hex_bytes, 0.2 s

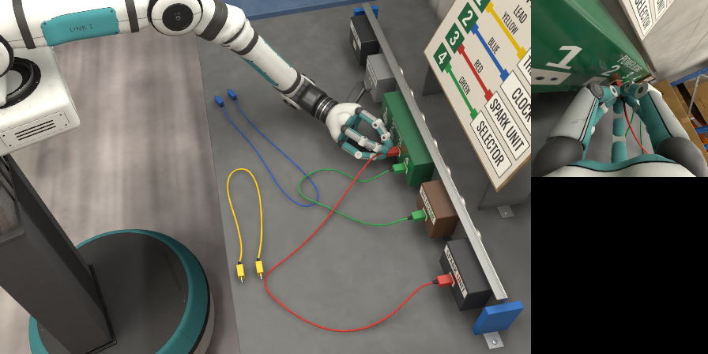R 204 959 789, 75 12 -66, -66 0 -75, 10, tips 0 -10 145, 12 -3 147, 9 11 147, -10 10 147, -13 -4 147. Base. Camera 1016, -6 80 60, 100 7 0

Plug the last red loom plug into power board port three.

7FF8017F6800800800E7E80078D8178877D481B84C8618207AC86B81C77C7D681E800800800
